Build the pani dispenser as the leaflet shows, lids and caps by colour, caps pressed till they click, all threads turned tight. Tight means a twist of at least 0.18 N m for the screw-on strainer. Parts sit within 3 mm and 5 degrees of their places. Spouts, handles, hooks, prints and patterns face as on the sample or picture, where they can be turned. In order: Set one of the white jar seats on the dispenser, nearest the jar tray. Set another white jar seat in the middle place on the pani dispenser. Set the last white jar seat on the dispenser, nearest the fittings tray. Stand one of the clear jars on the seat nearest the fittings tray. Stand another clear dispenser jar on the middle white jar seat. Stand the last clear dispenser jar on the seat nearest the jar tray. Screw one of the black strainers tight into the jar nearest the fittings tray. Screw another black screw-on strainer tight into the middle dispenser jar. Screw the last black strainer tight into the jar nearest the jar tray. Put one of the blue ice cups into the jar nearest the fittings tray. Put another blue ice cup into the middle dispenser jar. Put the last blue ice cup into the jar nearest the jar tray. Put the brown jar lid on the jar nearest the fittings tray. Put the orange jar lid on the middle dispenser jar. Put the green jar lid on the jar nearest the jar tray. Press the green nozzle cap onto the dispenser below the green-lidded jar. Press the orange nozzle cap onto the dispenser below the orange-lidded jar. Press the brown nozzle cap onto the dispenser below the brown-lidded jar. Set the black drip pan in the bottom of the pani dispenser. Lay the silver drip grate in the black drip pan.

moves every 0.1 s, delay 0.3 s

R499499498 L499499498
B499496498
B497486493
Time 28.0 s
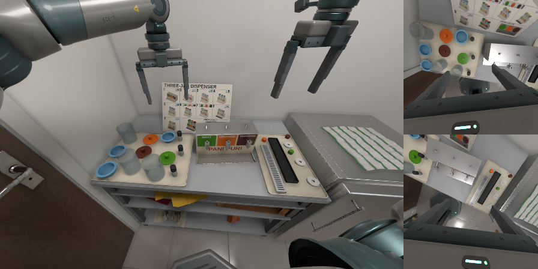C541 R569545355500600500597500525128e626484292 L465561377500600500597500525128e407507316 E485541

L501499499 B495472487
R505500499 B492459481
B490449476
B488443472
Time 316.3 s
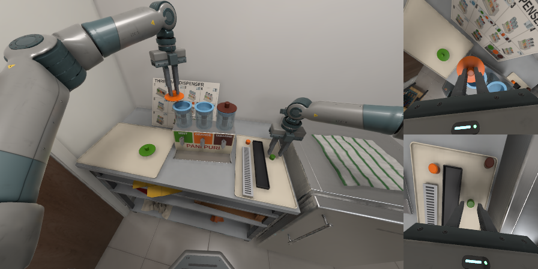C542 R591634367500600500598500479040e641545302 L469568401500600500581500558021e411519340 E502542

L547505483
L533503488
L517501493
hold
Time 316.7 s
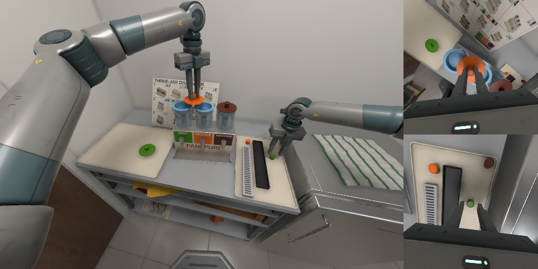C542 R591634367500600500598500479040e641545302 L492569394499600500582500557021e425518342 E502542

hold
hold
hold
hold
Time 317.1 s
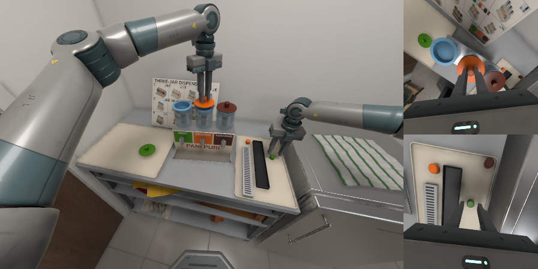C542 R591634367500600500598500479040e641545302 L501570390500600500583500556021e431518343 E502542

L498499499
hold
hold
L498500499
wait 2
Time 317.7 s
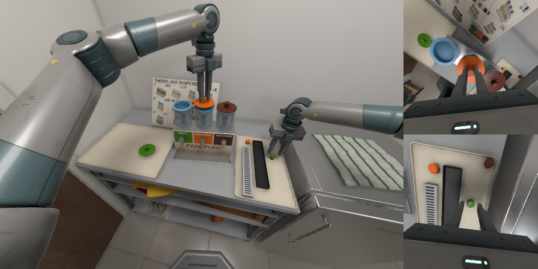C542 R591634367500600500598500479040e641545302 L500570391500600500583500556021e431519343 E502542

hold
L499500499
L499502499
L499505499
L499508498
L498510498
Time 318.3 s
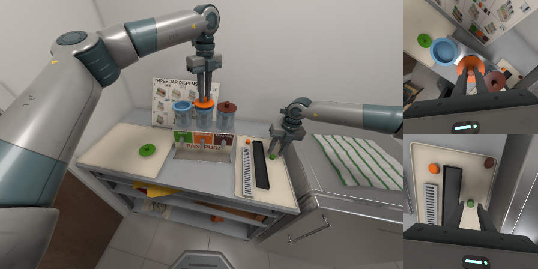C542 R591634367500600500598500479040e641545302 L500570391500600500583500556021e431519343 E502542

L498510498
L498507499
L499503499
hold
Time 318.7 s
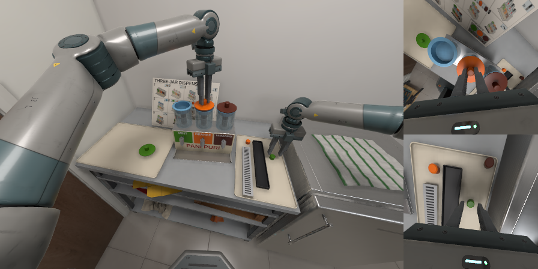C542 R591634367500600500598500479040e641545302 L500573391500600500583500556021e430520344 E502542

hold
L499501499500500500513
hold
hold
hold
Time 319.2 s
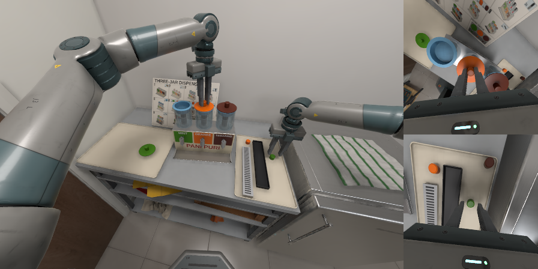C542 R591634367500600500598500479040e641545302 L500575391500600500583500556021e430521344 E502542

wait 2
L499490499
L498481498
L494465494500501500500
L487457487500503500500
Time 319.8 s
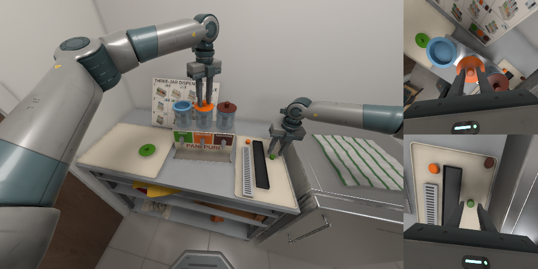C542 R591634367500600500598500479040e641545302 L500575391500600500583500556034e430521344 E502542

L472466476501505500500
L458487467500508500500
L448509463500510500500
L445521466499510500500e436514489
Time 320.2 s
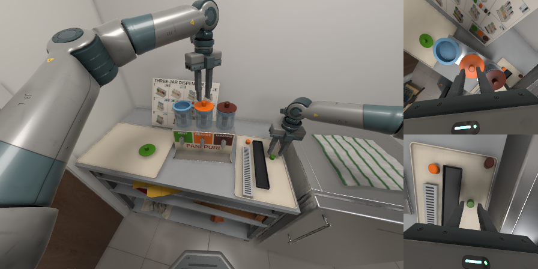C542 R591634367500600500598500479040e641545301 L499565389500600500584500555034e429516342 E502542

L445531471499510500500e439519488
L447537476499510500500
L449543482499509500500
L450546487499509500500
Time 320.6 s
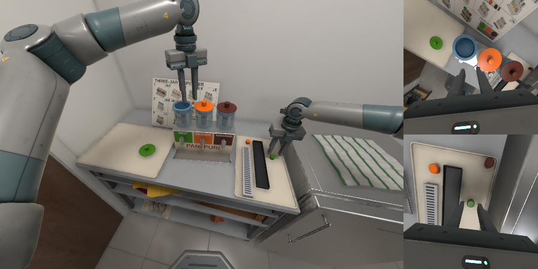C542 R591634367500600500598500479040e641545302 L483565378500600501589499546034e409517339 E502542

L450548492499509501500
L451548496499509501500
L451547500500508500500
L451547504500508500500e464529481
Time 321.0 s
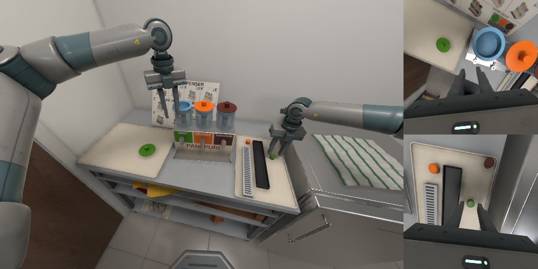C542 R591634367500600500598500479040e641545302 L465579372500600501594499535034e389526334 E502542

L451547507500508500500e469528482
L452547510500508500503e475526484
L453547513500507500500e478527485
L455547516501507500500e481526486
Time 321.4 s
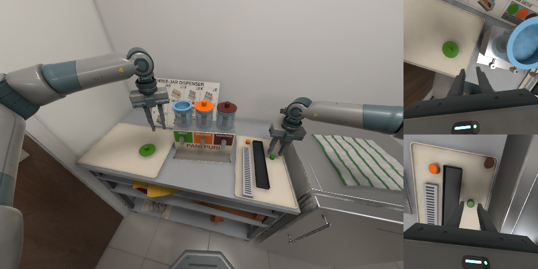C542 R591634367500600500598500479040e641545302 L448596372500600500597500525034e375537328 E502542

L459548516501507501500e487525490
L465549515501506501500e491523493
L476541510
L486530506
